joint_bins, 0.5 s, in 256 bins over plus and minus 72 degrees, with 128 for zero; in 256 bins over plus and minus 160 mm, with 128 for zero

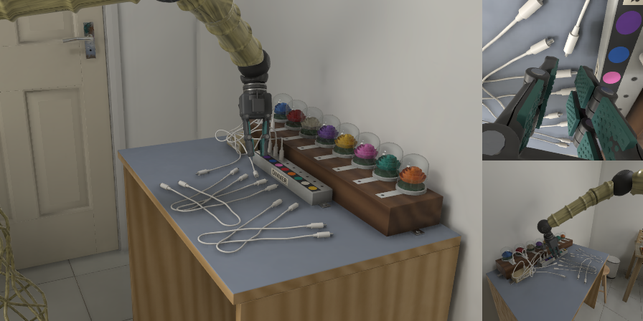R joints 101 7 50 75 -76 -78 -24, 833 -23 80, -4 -38 -92, 100 -9 0, 22. Torso joints 713. Base. Camera 460 -1414 591, 22 91 -35, 97 -23 1

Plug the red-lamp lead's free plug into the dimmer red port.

125 127 126 126 127 131 130 50 128 128 128 128
